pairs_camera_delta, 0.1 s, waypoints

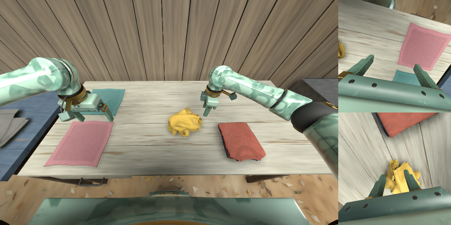R 195 -14 605, -2 62 79, -17 77 -61, 50. L -299 25 462, -1 60 80, -100 -1 -1, 110. Base. Head 0 52. Camera 1381, 0 -61 -79

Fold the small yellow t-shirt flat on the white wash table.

R: position x=-33 y=+74 z=+24 rotation rx=+0.4 ry=-4.3 rz=-5.7 grip=-3 | L: position x=+0 y=+0 z=+0 rotation rx=-0.2 ry=+0.0 rz=-0.3 | base forward=-1 left=+0 turn_left=+0.0 | head pan=+0.5 tilt=-0.4
